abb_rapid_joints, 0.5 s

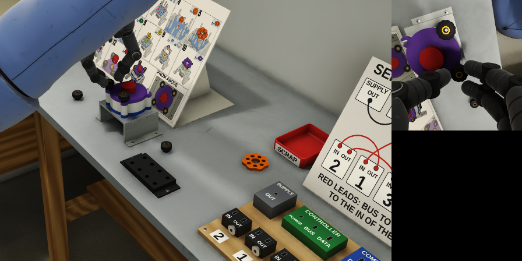R joints 127 20 -113 122 -64 24 37, 594 10 134, 1 1 -100, -90 43 0, 15, tips 0 -19 176, 15 19 178, -15 18 178. Torso joints 547. Camera -159 -977 832, 60 57 -56, 71 -70 5
MoveAbsJ [126.5,19.9,-112.7,122.1,-63.6,23.5,36.7], vmax, fine, tool0;
g_MoveTo 15.1;
Set_thumb [0.0,-19.4,176.2];
Set_index [15.2,18.6,177.6];
Set_middle [-15.2,17.7,177.7];
Set_torso [546.8];

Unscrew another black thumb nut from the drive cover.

MoveAbsJ [124.0,20.8,-109.4,122.2,-67.4,22.9,90.6], vmax, fine, tool0;
g_MoveTo 15.4;
Set_thumb [0.0,-19.1,176.3];
Set_index [15.2,17.9,177.5];
Set_middle [-15.2,18.1,177.8];
